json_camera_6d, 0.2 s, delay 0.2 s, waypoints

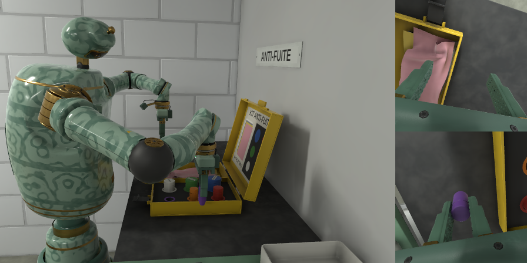R 16 181 918, -3 98 21, -13 -22 97, 23. L -162 13 1372, -3 98 22, -16 -22 96, 80. Base. Camera 1328, 2 -97 -22
{"right": {"position": [0.016, 0.181, 0.918], "rotation": [-0.992, 0.003, -0.130, -0.127, -0.216, 0.968], "gripper": 0.023}, "left": {"position": [-0.162, 0.013, 1.372], "rotation": [-0.987, 0.005, -0.161, -0.158, -0.222, 0.962], "gripper": 0.080}, "base": [0.000, 0.000, 0.000]}

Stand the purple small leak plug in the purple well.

{"right": {"position": [-0.012, 0.176, 0.946], "rotation": [-0.992, 0.006, -0.129, -0.127, -0.217, 0.968], "gripper": 0.020}, "left": {"position": [-0.162, 0.013, 1.373], "rotation": [-0.987, 0.006, -0.161, -0.158, -0.222, 0.962], "gripper": 0.080}, "base": [0.000, 0.000, -0.001]}
